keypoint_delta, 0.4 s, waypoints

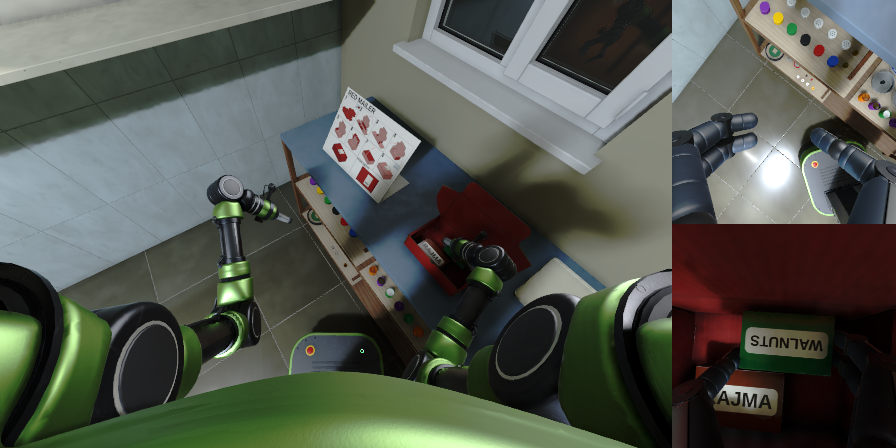R 441 801 338, 30 91 27, 66 0 -75, 90, tips 0 -52 145, 12 56 147, -12 53 147. L -212 725 452, 10 93 36, 92 6 -39, 52, tips 0 36 133, 12 -34 134, -12 -34 134. Base. Camera 856, 0 87 50, 100 0 0

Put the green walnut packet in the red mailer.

R499528499510500490491500512t500521499i500481500m500485500 L499500500t500500500i500499500m500500500 B500500500
